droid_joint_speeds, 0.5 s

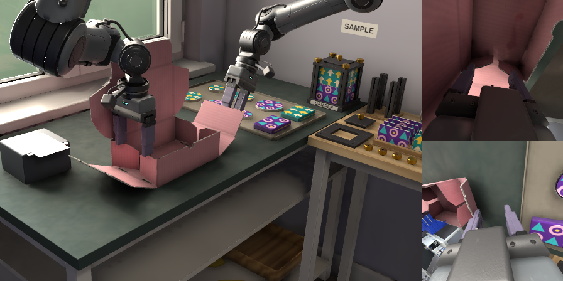R joints -22 34 -5 95 -66 -26 74, 224 -257 817, -1 47 -88, 2 -88 -47, 52. L joints 8 29 -57 102 -66 -67 35, 226 103 830, 1 0 -100, -100 -2 -1, 77. Torso joints 682. Base. Camera -605 844 1330, 58 -71 -40, -76 -64 4

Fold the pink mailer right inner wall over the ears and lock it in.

[0.07, -0.17, -0.05, -0.08, -0.14, 0.38, -0.01, 0.44, 0.00, 0.00, 0.00, 0.00, 0.00, 0.00, 0.00, 0.16, 0.000, 0.000, 0.000, 0.000]
